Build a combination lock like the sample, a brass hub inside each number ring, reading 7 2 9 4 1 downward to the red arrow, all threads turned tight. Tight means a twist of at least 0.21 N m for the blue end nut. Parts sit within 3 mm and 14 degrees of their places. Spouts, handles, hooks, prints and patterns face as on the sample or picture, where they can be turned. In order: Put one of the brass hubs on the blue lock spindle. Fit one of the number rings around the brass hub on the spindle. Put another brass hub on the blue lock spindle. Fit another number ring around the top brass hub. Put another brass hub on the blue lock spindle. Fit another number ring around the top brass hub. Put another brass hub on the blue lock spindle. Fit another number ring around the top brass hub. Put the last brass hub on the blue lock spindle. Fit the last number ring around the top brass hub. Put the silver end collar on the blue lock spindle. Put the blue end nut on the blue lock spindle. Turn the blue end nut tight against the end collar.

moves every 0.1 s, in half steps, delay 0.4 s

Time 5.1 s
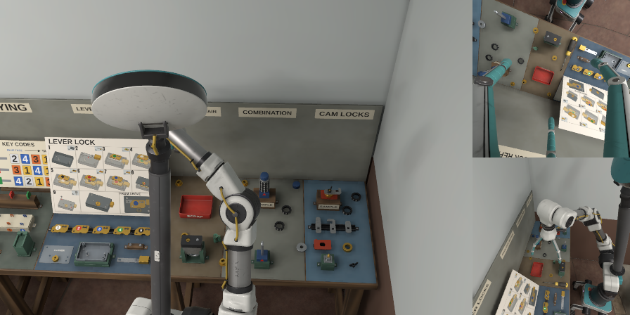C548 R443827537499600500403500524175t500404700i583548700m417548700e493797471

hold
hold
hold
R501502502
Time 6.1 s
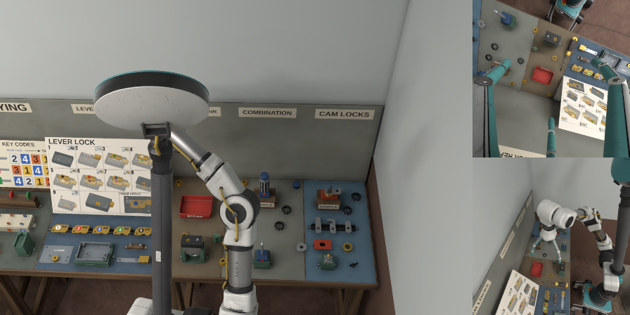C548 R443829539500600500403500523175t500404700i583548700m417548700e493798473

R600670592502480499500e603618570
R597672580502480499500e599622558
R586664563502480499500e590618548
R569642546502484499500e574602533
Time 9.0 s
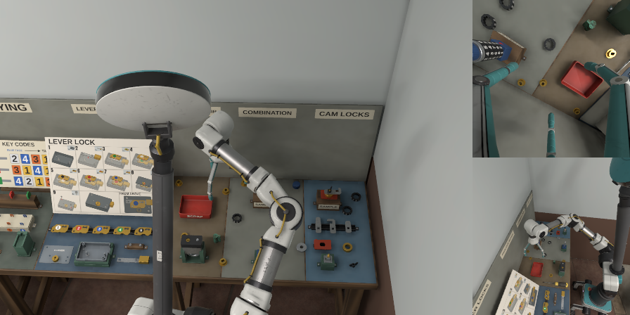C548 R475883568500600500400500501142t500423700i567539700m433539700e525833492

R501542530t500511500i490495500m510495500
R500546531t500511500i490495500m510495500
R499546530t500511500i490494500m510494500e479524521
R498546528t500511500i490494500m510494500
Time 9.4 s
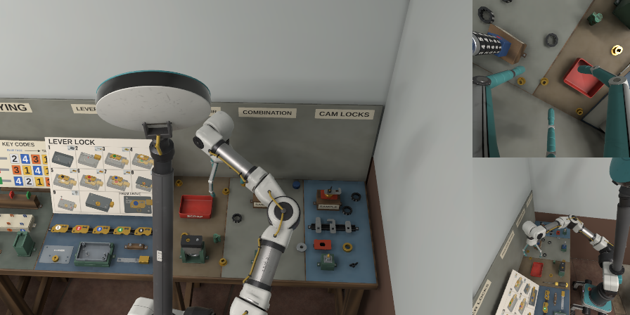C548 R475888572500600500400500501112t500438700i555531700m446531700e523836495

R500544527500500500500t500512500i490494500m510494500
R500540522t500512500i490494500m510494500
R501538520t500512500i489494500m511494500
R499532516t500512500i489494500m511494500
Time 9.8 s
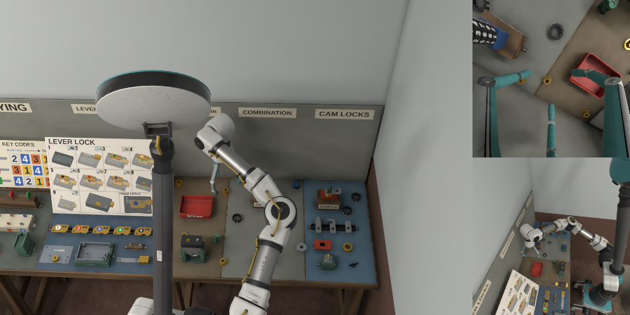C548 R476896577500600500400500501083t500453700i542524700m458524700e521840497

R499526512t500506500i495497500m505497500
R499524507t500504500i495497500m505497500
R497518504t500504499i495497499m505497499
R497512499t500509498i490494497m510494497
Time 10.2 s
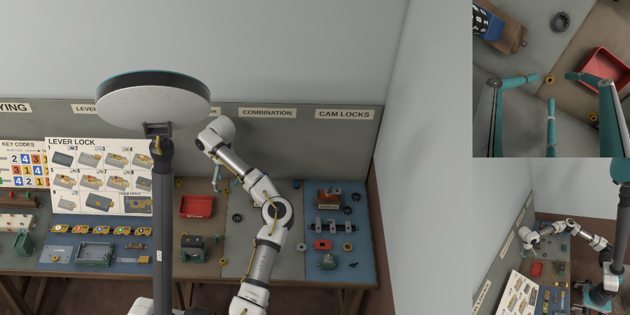C548 R476902580500600500400500501051t500469700i528516700m472516700e519843499

R497506499t500500499i499500500m501500500
Rt500497501
hold
hold
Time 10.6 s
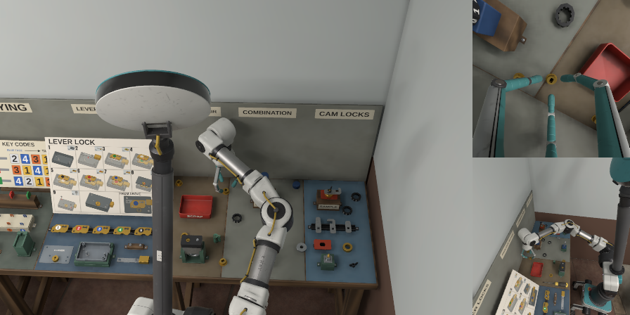C548 R476905581500600500400500501034t500476698i520512698m480512698e519846500

Ri501500500m499500500
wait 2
R498510496t500506500i496497500m504497500
R498520496
R498532496t500506500i496497500m504497500
R498534496500502500500t500506500i495498500m505498500
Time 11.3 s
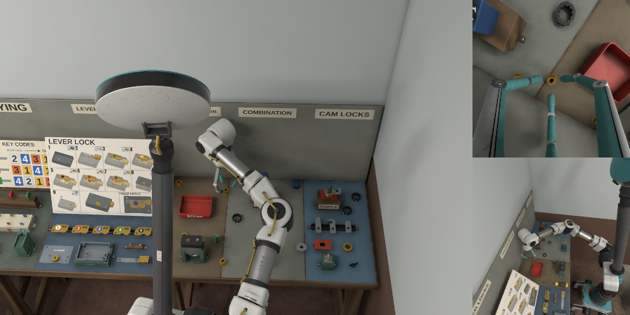C548 R476906581500600500400500501044t500472700i524514700m476514700e519846500

R496528495t500506500i495498500m505498500
R496518497t500506500i495498500m505498500
Rt500506500i496497500m504497500
Rt500506500i496497500m504497500
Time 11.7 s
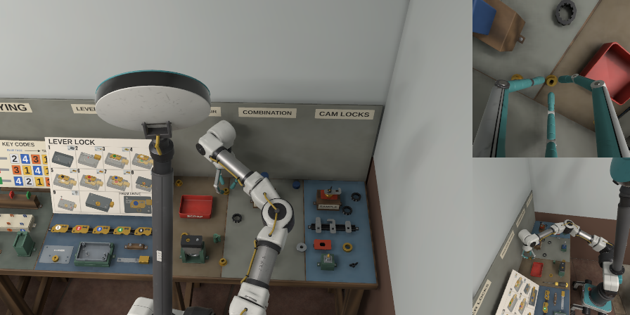C548 R476909581500600500400500501032t500479700i520511700m480511700e520848500

Rt500502499i499499499m501499499
Rt500506497i493496497m506496497
Rt500508497i491495496m509495496
Ri491495497m509495497
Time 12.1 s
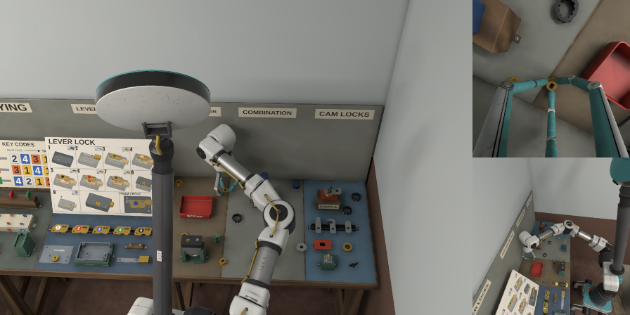C548 R476912581500600500400500502019t500486700i515509700m485509700e521849500

R498486496t500507498e494492501
R502472490
R512456465
R524444435
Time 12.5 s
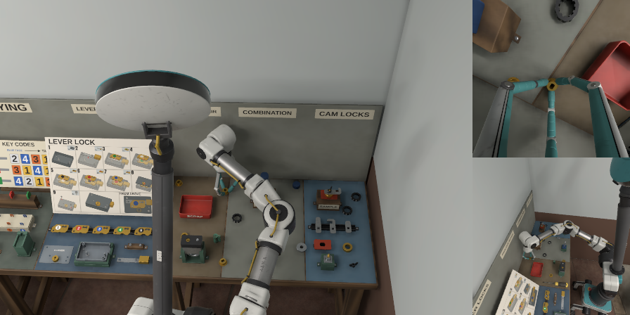C548 R476912581500600500400500502018t500487699i514509699m486509699e521849500

R537438407
R545436387e596466433
R551438375499502498500
R553438370
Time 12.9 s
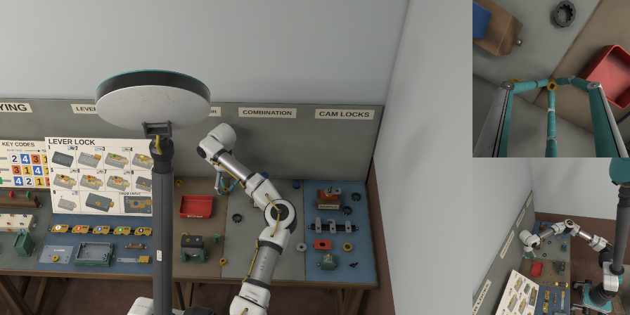C548 R477908577500600500400500502018t500487699i514509699m486509699e525846498

R552440368497504499500
R553442367e585478414
R553442367e582480409
R553442366498502501500e576482405
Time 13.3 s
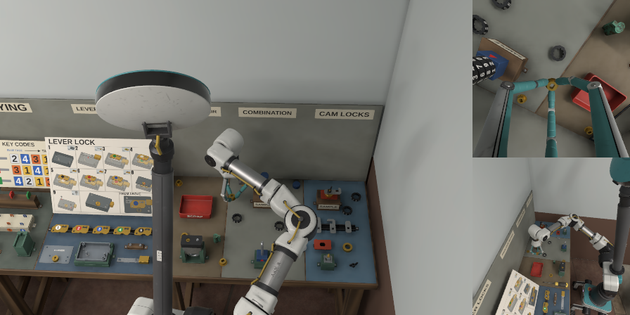C548 R485898559500600501400500503018t500487699i514509699m486509699e540840486

R553444366e572488405
R552448368498502501500e566492403
R553448367497502499500
R552450368497504499500
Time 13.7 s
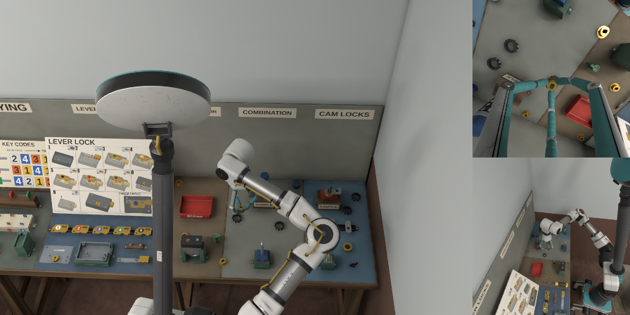C548 R495888536500600501400500504018t500487699i514509699m486509699e554836471

R549456376
R542464390
R531478418
R519492447
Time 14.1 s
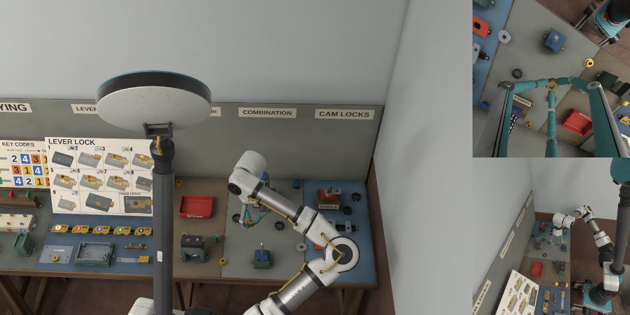C548 R502881518500600501400500505018t500487699i514509699m486509699e564835455

R508500471
hold
hold
hold
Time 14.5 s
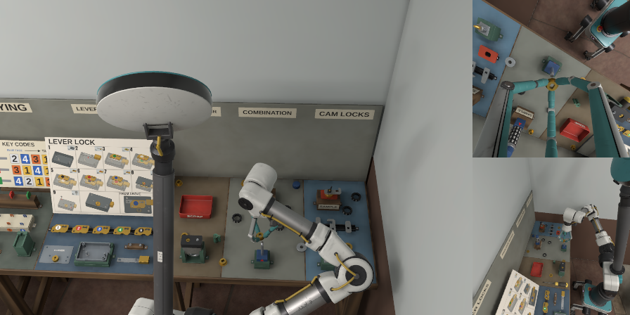C548 R508877503500600500400500506018t500487699i514509699m486509699e570837444

hold
R499504498501502502500
R502508499
R502512499
R499512498501500502500
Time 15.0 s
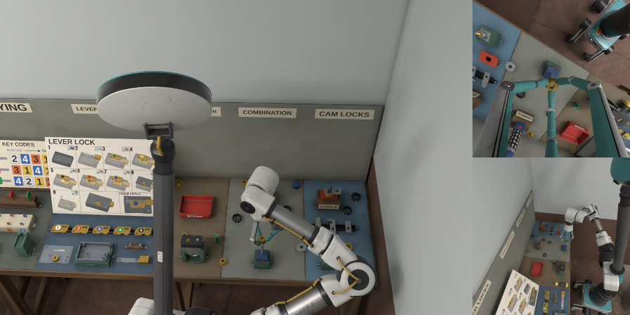C548 R509878502500600500400500506018t500487699i514509699m486509699e570837443

R497514499t500506498i490496497m510496497
R499514498e508510489
R499518498
R497524499
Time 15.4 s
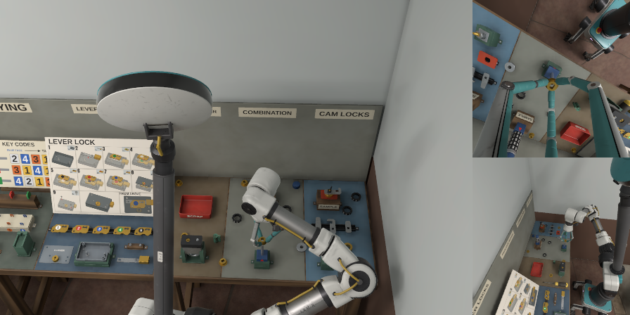C548 R509880502499600500400499507018t500487699i514509699m486509699e571839442

R496540497
R497558499
R497568499
R496568497
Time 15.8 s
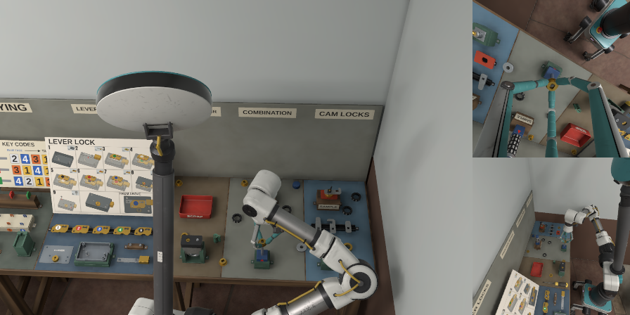C548 R509883502499600500400499507018t500487699i514509699m486509699e572840441

R496556497
R496542497
R497526499
R497516499
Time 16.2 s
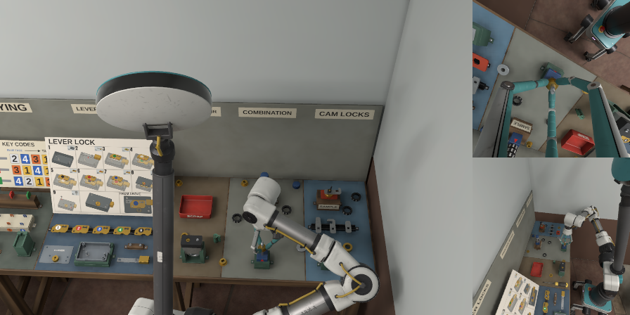C548 R509894502499600500400499507018t500487699i514509699m486509699e574844441

hold
hold
hold
R497498499502502499500t500504499i493496498m507496498
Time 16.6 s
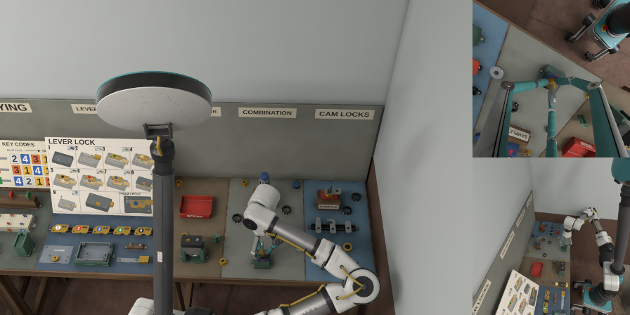C548 R509899502499600500400499507018t500487699i514509699m486509699e575847441

R497498499502504499500t500501499i498499499m502499499e501498493
R497496499t500499500i501500500m499500500
R497492499t500499500i501501500m499501500
R497480499t500498500i501501500m498501500
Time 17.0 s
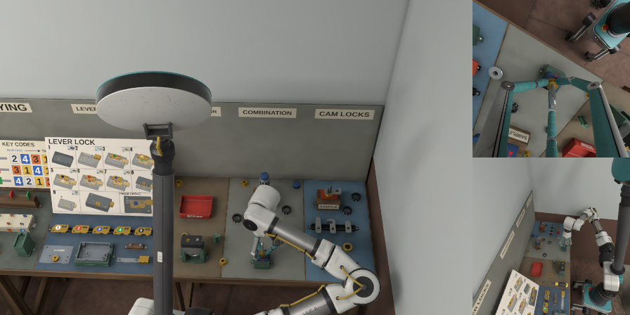C548 R509899502499600500400499507018t500487699i514509699m486509699e575847441

R496464497t500498500i502502500m498501500
R496432497500502500500t500493500i505503500m495503500
R497404499t500488500i509505500m490505500
R503386510500508500500t500484500i513506500m487507500e481458511
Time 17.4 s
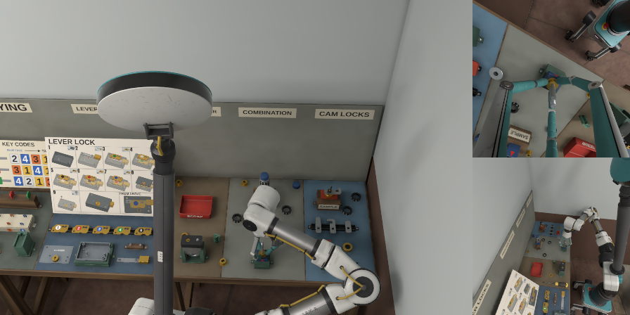C548 R509898502499600501400499509022t500485699i516510699m485510699e575846440

R510386524500510500500t500487500i511505500m489505500e476454518
R523414556499514498500i506503500m494502500e475464530
R534452584499516498500e476482543
R545498607499520498500e482502549
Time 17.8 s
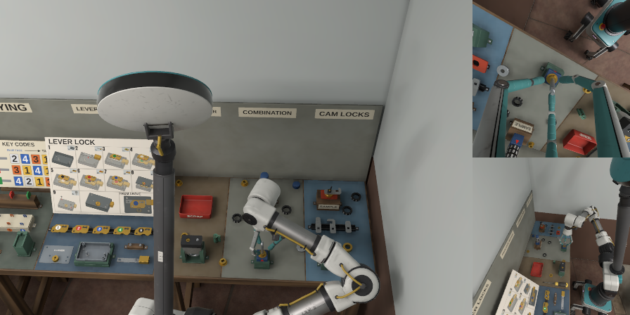C548 R509886502499600501401499510046t500472699i525515699m475516699e573841441

R549532614500520500500
R549560610500520500500
R546580604501520497500
R539598594501520497500
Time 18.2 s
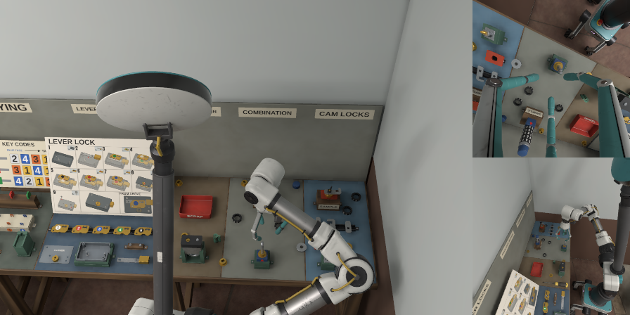C548 R515877515499600500402499520059t500465699i531518699m469518699e569837447

R533608582501520497500e498544537
R525608561502518499500
R516600543504516498500
R509580522504512498500
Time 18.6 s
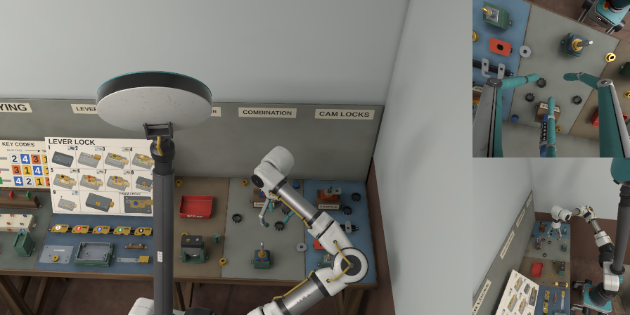C548 R522887530499600499404499529059t500464699i531518699m469518699e567842455

R503556510502508499500
R499530503
hold
hold
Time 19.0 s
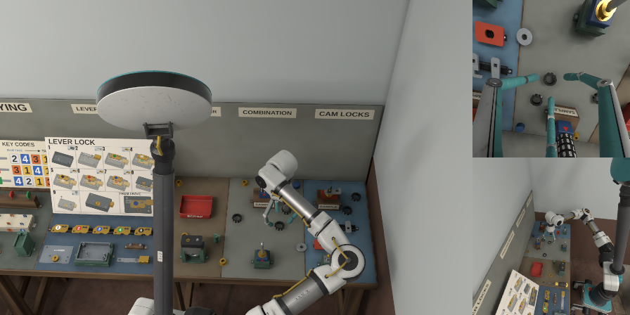C548 R526904539499600500407500538059t500464699i531518699m469518699e568848458

hold
R499498498
hold
hold
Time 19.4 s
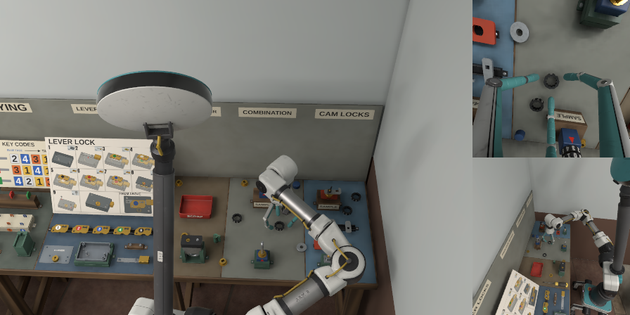C548 R526908539499600500408499539059t500464699i531518699m469518699e568850458

hold
R496504497t500505500i495497500m505498500
R496512497501502497500t500510500i491494500m510495500
R496518497t500511500i490494500m510494500
R496520497t500511500i490494500m510494500
R496516497t500501500i497499500m502499500
R497512499t500506499i492496498m508496498
Rt500506498i492495497m508495497
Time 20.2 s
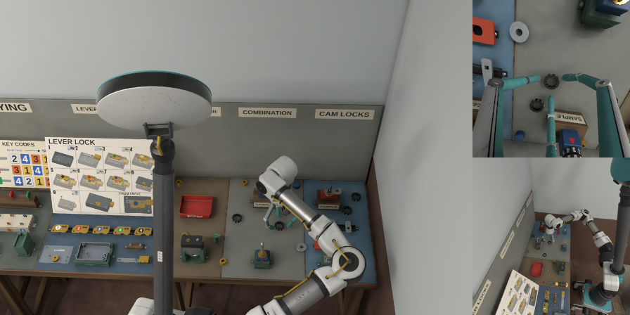C548 R526909539500600500408500540043t500472699i524514699m476514699e568850458

hold
hold
hold
R499508498
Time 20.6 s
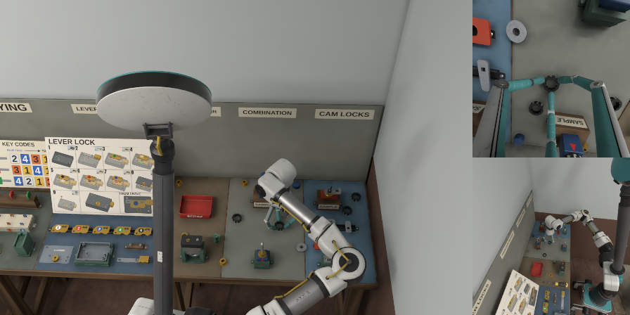C548 R526911539501600501408500540030t500478699i519511699m482510699e569851458

R499506498
R499496498
R499478498e497488499
R498450496498506501500
R493420490500516500500
R482398467500534500500
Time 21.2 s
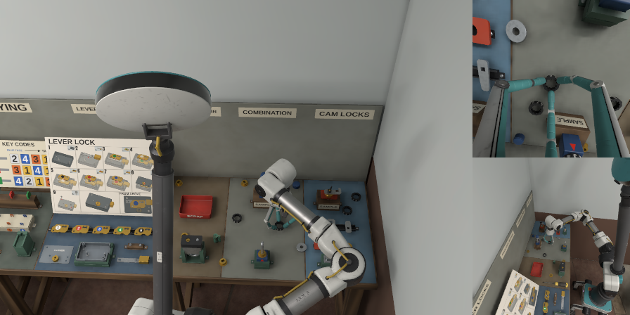C548 R526911539501600501408500540027t500480698i518510698m484509697e569851458

R470396443500554500500
R461400419500576500500
R455408402500594500500e506450448
R450418393500606500500e503444443
